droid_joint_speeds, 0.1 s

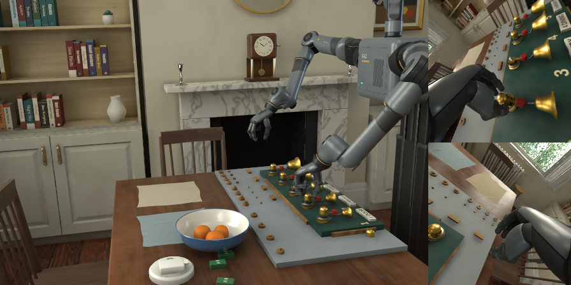R joints 77 91 -124 119 8 -26 101, 505 -322 182, -1 0 -100, 100 4 -1, 31, tips 17 23 123, 26 71 125, 6 71 124, -13 40 67. L joints 58 75 -110 103 -14 1 82, 464 207 91, 0 0 -100, -60 80 0, 31, tips 16 -23 124, 26 -71 125, 6 -71 125, -13 -40 66. Torso joints 762. Base. Camera 1011 1602 654, -14 -96 -24, -99 15 -3

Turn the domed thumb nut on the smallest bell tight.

[0.00, 0.00, 0.00, 0.01, 0.00, -0.01, 0.00, 0.68, 0.000, 0.000, 0.000, 0.000, 0.000, 0.000, 0.000, 0.000, 0.000, 0.000, 0.000, 0.000, -0.50, -0.04, 0.43, 0.59, 0.44, -1.85, 0.87, 0.68, 0.000, 0.000, 0.000, 0.000, 0.000, 0.000, 0.000, 0.000, 0.000, 0.000, 0.000, 0.000, 0.000, 0.000, 0.000, 0.00]
